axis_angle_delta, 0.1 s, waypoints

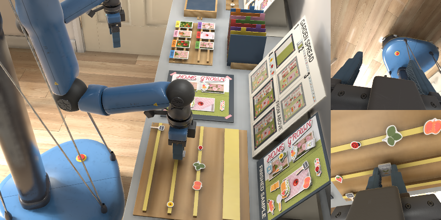R 395 -374 39, 0 0 -100, -37 -93 0, 23. L 301 290 36, 0 0 -100, 0 -100 0, 94. Base. Camera 168 -1175 953, 17 72 -67, 97 -23 0

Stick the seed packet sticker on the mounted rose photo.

right position: 3.0 3.7 1.0; rotation: 0.20 0.98 -0.01 0.3; gripper: 1.5
left position: -0.1 0.0 0.0
base: 0.0 0.0 0.0
